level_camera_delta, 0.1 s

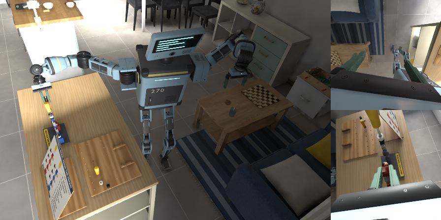R -690 1108 1122, 28 81 -51, -88 0 -48, 18. L 491 890 1131, 0 100 0, -97 0 -25, 110. Base. Camera 1403, 5 71 70, 100 -8 0

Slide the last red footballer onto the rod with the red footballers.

R500525500484500492499 L500500500500500500500 B500500500
